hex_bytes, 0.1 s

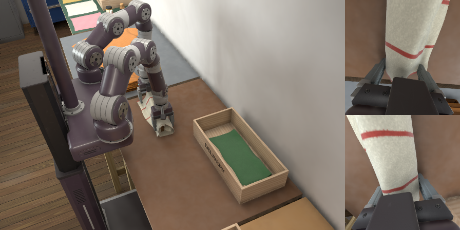R -113 1105 1174, 0 100 0, 95 0 30, 79. L -194 1106 1396, 0 100 0, -95 0 -30, 86. Base. Camera 1923, -4 66 75, 100 6 0

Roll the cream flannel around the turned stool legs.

8037FE80A8008008002E380180080D800800800151800800800
